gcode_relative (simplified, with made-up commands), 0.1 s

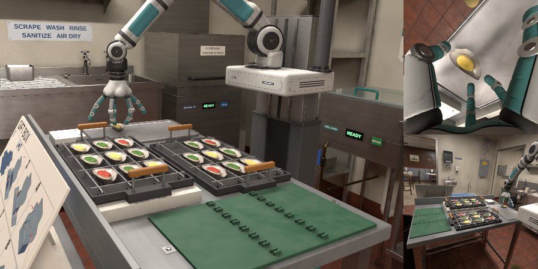R 583 -227 45, 0 0 -100, 20 98 0, 79, tips 0 -69 146, 111 -36 129, 23 31 147, -20 28 147, -96 -31 141. Base. Camera 1187 1079 377, -59 -77 -26, -80 60 3

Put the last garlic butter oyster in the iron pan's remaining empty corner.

G91 G1 X0.4 Y0.1 Z-5.5 A0.0 B0.0 C0.2 S78.7
